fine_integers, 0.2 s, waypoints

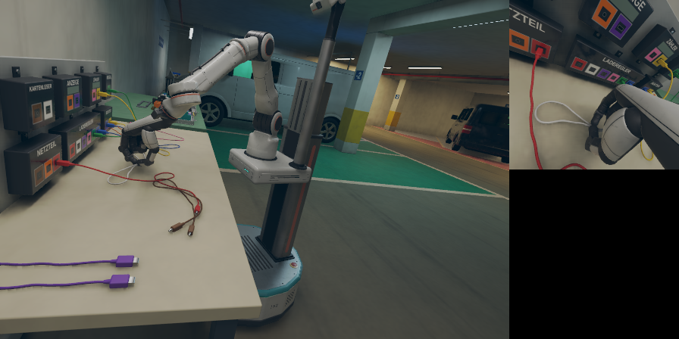R 653 194 869, 1 1 -100, 71 -71 0, 0, tips 25 55 155, 27 76 156, 9 62 92, -14 58 82, -31 58 74. Base. Camera 765 1102 1210, -50 -81 -31, -87 47 18
65268,19379,86928,-28978,-12053,-123,0,2538,5543,15509,2724,7574,15647,947,6187,9170,-1424,5819,8165,-3061,5849,7400,0,0,0

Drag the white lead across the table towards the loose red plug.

65294,19386,86899,-28976,-12046,-130,0,2504,6265,15132,2830,6818,15247,947,6345,8923,-1436,5935,8045,-3025,5879,7286,4,0,0
